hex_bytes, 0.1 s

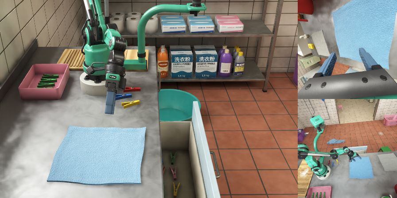R -108 520 819, -12 83 -55, -3 55 83, 56. Camera 644, 0 51 86, 100 0 0

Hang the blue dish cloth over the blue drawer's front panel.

7967E989185B83A54B436
